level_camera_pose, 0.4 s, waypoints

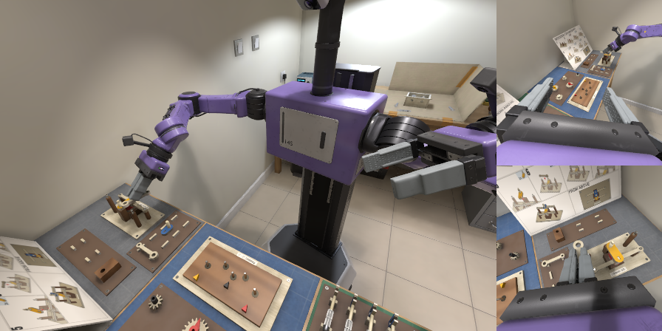R -353 405 471, -55 66 -52, -68 0 73, 8. L 191 211 266, -95 32 0, 10 29 95, 94. Base. Camera 537, -4 57 82, 100 7 0
R412601368445566448432500573008 L548553317405532500510529595094 B500500500

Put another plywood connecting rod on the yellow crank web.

R404601369425566494492500600000 L548553316
